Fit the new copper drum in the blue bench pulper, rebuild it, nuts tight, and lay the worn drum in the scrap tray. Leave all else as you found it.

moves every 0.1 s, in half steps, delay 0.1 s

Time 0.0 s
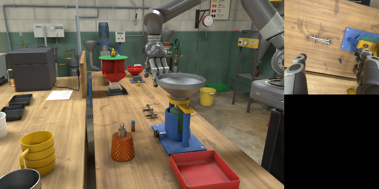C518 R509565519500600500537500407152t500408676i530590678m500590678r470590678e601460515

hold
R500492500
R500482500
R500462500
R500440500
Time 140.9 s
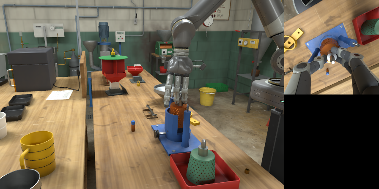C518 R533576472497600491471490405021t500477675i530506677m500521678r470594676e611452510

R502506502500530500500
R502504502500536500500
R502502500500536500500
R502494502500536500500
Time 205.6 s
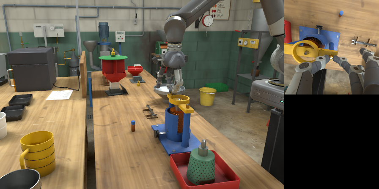C518 R530572493500600500477500597007t500483675i530595676m500513678r470598675e612449494

R500502500500604500500
R500502500500604500500e499500492
R500502500500596500500t500507497m500488495r500499500
R500500500500560500500t500502499m500496498
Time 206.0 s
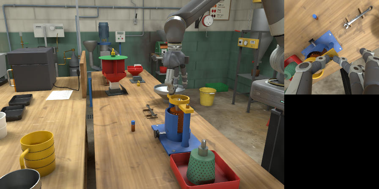C518 R530572493500600500560500580007t500482675i530595676m500513678r470598675e612449491

R498498500t500499500m500501500r500501500
Rt500498500m500502500r500501500
R500498502500492500500t500497500m500503500
R500498500500456500500t500496500m500503500
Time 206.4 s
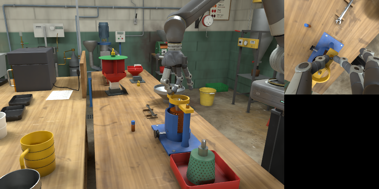C518 R530572493500600500572500569011t500481675i530595676m500516678r470598675e612449490

R500498500500418500500t500496500
R500498500500402500500t500498500i500512494m500504500r500511494
R500500500500398500500t500499501i500520489r500518488
R500500500500396500500i500520488m500503500r500518488
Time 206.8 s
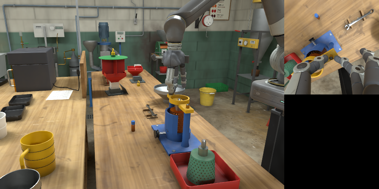C518 R530572493500600500520500598019t500477675i530601673m500519678r470604672e612449492

R498500500500398500500t500499501i500516489r500515489
R498500500500398500500i500511491r500510492e500502520
R500500500500398500500i500507494r500506495
R500500500500398500500i500504496r500503497
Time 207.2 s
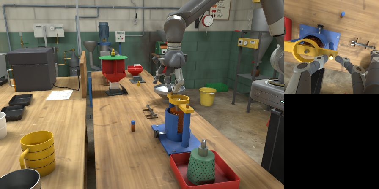C518 R529572493500600500445500583021t500476676i530621660m500521678r470622659e612449496

R500500498500398500500r500502498
R500500498500398500500i500502499
R500500500500398500500r500504497
R500500500500398500500
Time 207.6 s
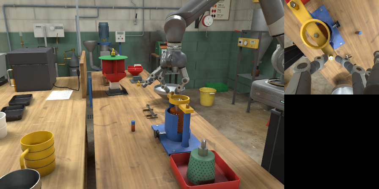C518 R529572493500600500404500529022t500476676i530624657m500521678r470622660e612449498

R500500500500398500500t500505500m500496500r500502498e501504524
R502500500500398500500m500495500
R502502502500406500500t500505500m500495500
R500502498500442500500t500505500m500495500
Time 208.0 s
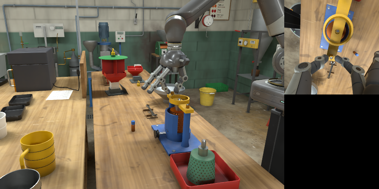C518 R529572493500600500417500445014t500480676i530625657m500518678r470625657e613450503

R500502498t500505500m500495500
R500502500t500501500m500495500
R500502500500508500500t500503498m500496498
R500504500500544500500t500507497i500496503m500489495r500495504
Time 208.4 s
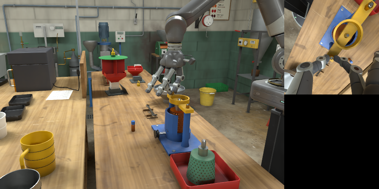C518 R529572493499600500427500432010t500482676i530625657m500515679r470625657e613450503

R500502500500582500500t500511495i500493506m500484492r500493506
R500500500500600500500t500512495i500493506m500483492r500493506
R498500500498602500500i500492506m500483493r500492506
R498500500498602500500i500492506r500492506
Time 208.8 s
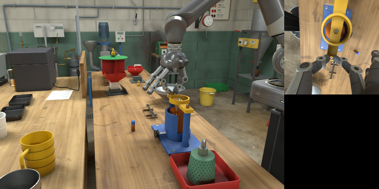C518 R529573493500600500401500487007t500483675i530618663m500514678r470618663e612450499

R500500500500602500500i500492506r500492506
R498500500500602500500i500492505r500492505e499498490
R498500502500602500500i500492505r500492505
R500500502500602500500i500492505r500492505
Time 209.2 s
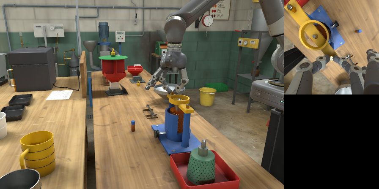C518 R529573493500600500421500561007t500483675i530608670m500514678r470608670e612449496

R498500500500602500500i500492504r500492504
R498500502500602500500
R500500502500602500500
R500500500500602500500i500495502r500495502
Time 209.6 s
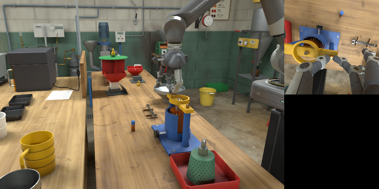C518 R530573493500600499477501597007t500483675i530599674m500513678r470599674e612449494

R500500500500602500500
R500500502502602500500e499500492
R500500502502596500500
R498500502500560500500
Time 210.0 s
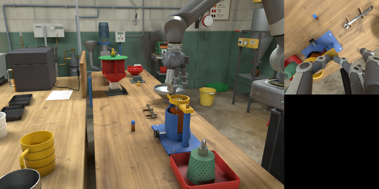C518 R530573493500600500560500580007t500483675i530595676m500514678r470595676e612449490

R498500502500520500500
hold
hold
Rt500509497m500487495
R500498502t500503499m500496498
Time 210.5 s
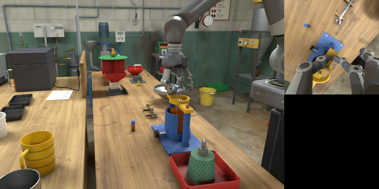C518 R530573493500600500573500568008t500483676i530595676m500514678r470595676e612449490

Rt500499500m500501500
R500496502500492500500t500498500m500502500
R498496502500456500500t500497500m500503500
R500498502500416500500t500496500m500504500
R500500500500400500500t500495500i500514493m500505500r500514493
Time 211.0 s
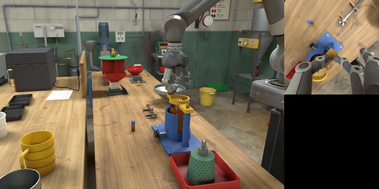C518 R530572493500600500547500588014t500480676i530595676m500517678r470595676e612449491

R500500500500398500500t500497500i500520489m500504500r500520489
R500500500500398500500i500522486r500522486
R500500498500398500500i500515489r500515489
R498500500500398500500i500511492r500511492
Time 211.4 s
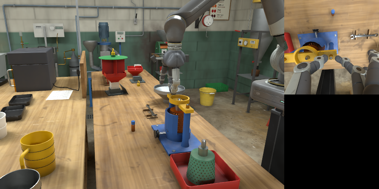C518 R529572493500600500481500598021t500477676i530615664m500521678r470615664e612449493

R498500500500398500500r500507495e498502522
R500500500500398500500i500504497
R500500500500398500500i500502498r500501499
R500500498500398500500r500501499
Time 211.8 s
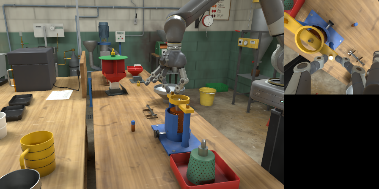C518 R529572493500600500412500547021t500477676i530625657m500521678r470623659e612449497

R500500500500398500500
R500500500500398500500i500504496r500503497
R500500500500398500500t500504500i500504496m500496500r500502498
R500500498500398500500t500505500m500495500
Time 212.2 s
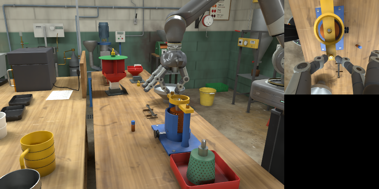C518 R529572493500600500402500480021t500477676i530621660m500521678r470623659e612450500

R502502500500406500500t500505500m500495500e500506522
R502502500500442500500t500505500m500495500
R500502502t500501500m500495500
R500502498500498500500t500501500m500499500
